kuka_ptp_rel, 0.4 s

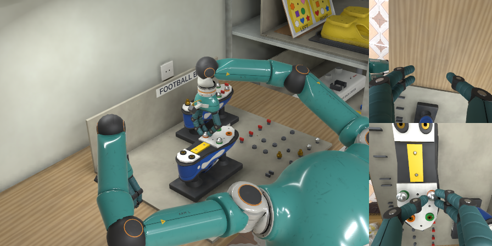R joints 141 31 -75 68 -74 100 -128, 527 64 172, 4 1 -100, 95 32 4, 12, tips 0 -13 143, 12 16 147, -12 15 147. L joints 141 122 -83 114 -68 112 49, 349 458 177, 0 -1 -100, 91 41 0, 62, tips 0 40 145, 12 -39 146, -12 -39 147. Torso joints 333. Base. Camera -741 850 1076, 76 -42 -50, -51 -86 -5

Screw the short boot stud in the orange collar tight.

R: PTP_REL {A1 -1.71, A2 -0.05, A3 2.76, A4 0.05, A5 -1.59, A6 0.97, A7 -26.54}
R: GRIP(21.8)
R: SET_thumb({thumb_x 0.0, thumb_y -3.6, thumb_z 1.9})
R: SET_middle({middle_x 0.0, middle_y 0.2, middle_z 0.1})
L: GRIP(62.8)
